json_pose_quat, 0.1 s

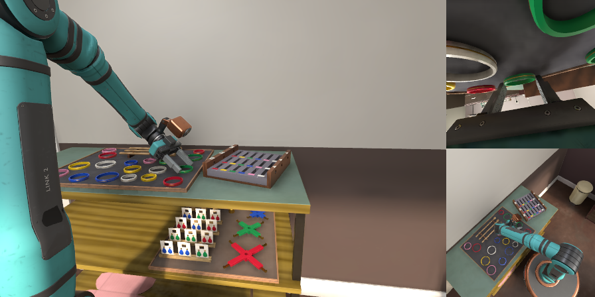R 491 -262 28, -46 -64 -62, 81 -59 0, 61. Camera -340 -292 314, 95 -13 -27, -14 -99 -3
{"arm": {"position": [0.491, -0.262, 0.028], "rotation": [0.199, 0.801, 0.409, -0.389], "gripper": 0.061}}

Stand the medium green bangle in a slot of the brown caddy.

{"arm": {"position": [0.490, -0.271, 0.056], "rotation": [0.175, 0.821, 0.420, -0.345], "gripper": 0.059}}
